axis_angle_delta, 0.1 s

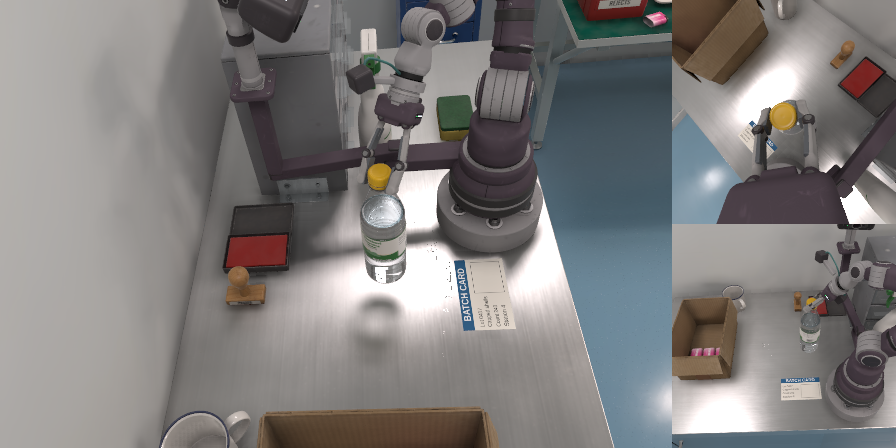R 122 -176 233, 51 -33 -80, -55 -84 -1, 30. Camera 642 -166 780, -63 -9 -77, -2 99 -11

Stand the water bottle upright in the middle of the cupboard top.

position: -2.1 -1.4 -1.8; rotation: 0.02 0.10 -1.00 5.0; gripper: 0.0
